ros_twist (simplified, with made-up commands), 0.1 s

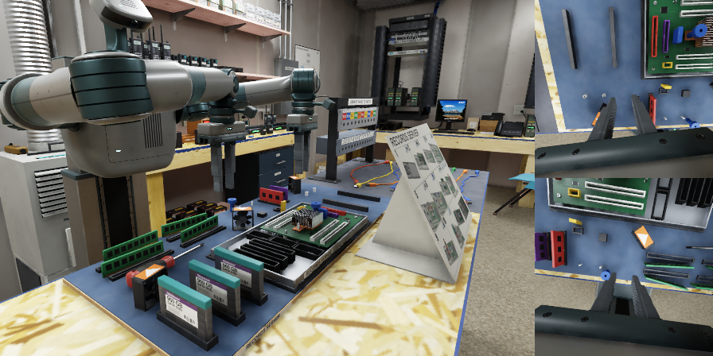R 395 80 101, 0 -1 -100, 4 -100 1, 32. L 475 332 115, 1 -1 -100, 16 -99 1, 32. Camera 993 -475 325, -61 75 -24, 78 63 0

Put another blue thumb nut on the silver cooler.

right_twist: {linear: {x: 0.002, y: 0.071, z: -0.046}, angular: {x: 0.00, y: 0.06, z: 0.06}}
right_gripper: {position: 0.032}
left_twist: {linear: {x: -0.157, y: 0.179, z: 0.002}, angular: {x: 0.00, y: 0.00, z: 0.00}}
left_gripper: {position: 0.032}
